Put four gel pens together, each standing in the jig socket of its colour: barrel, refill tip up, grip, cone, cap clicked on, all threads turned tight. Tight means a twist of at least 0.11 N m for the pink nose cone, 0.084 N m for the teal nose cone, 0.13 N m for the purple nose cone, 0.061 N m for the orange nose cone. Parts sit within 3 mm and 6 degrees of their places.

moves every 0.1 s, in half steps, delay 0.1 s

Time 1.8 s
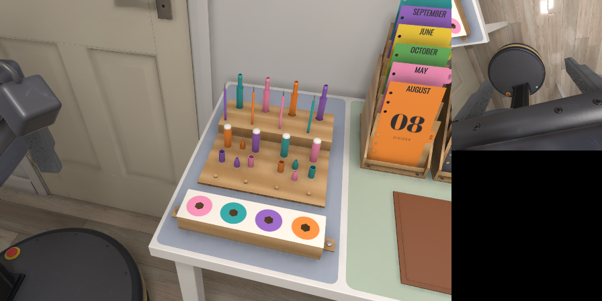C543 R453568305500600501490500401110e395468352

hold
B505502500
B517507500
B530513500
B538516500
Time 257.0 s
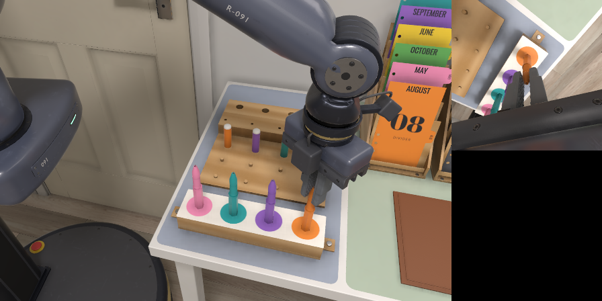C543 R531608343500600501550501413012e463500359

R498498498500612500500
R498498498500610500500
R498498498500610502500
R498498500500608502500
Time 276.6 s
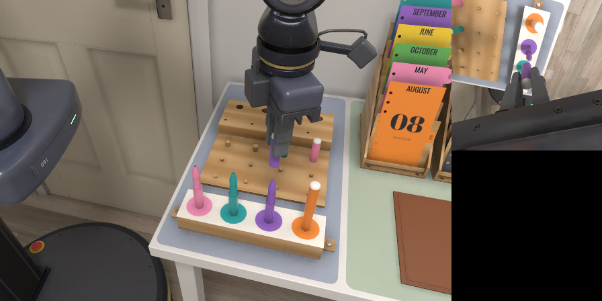C543 R516588348500600501527501404015e447483363

R498520498
R498508500500500498500
R498502500
hold
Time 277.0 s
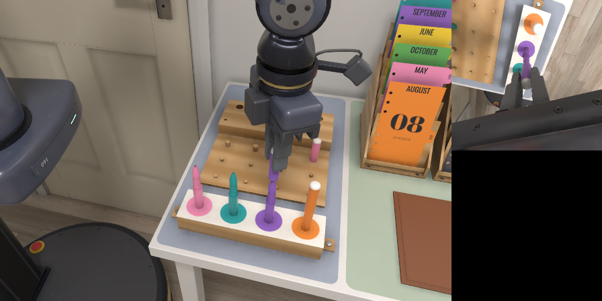C543 R516593347500600500530500405015e449485362

hold
R498508500
R498516500500502500500
R498518500500516500500
R498516500500536500500
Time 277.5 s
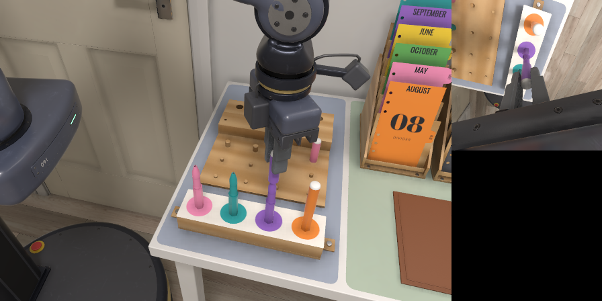C543 R516595347500600500529500404015e450485362

R498514500500560500500
R498512500500580500500
R498510500500590500500
R498508500500590500500
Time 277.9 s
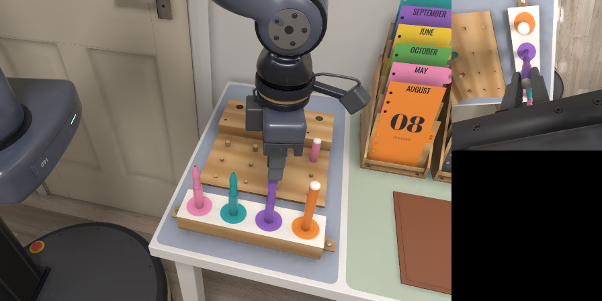C543 R516598347499600500487500401015e451487362

R498508498500580500500
R498512498500568500500
R498518500500544500500
R496528501500522500500
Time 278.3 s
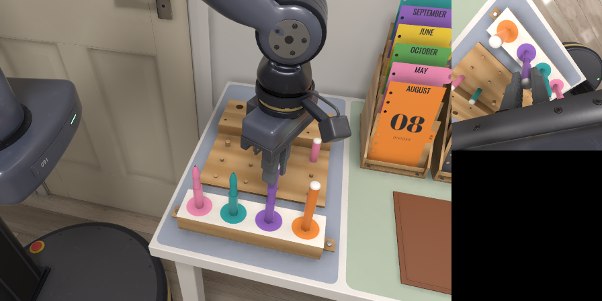C543 R516600347499600500433500426015e453488362

R496536501500508500500
R498540498
R500520498500500500500
R498516500
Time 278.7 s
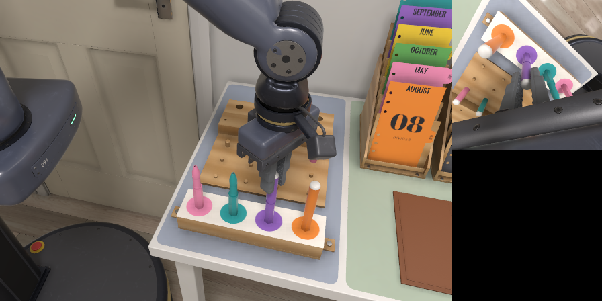C543 R516606347499600500425500433015e455490361

R498518500
R498520500
R498522498
hold
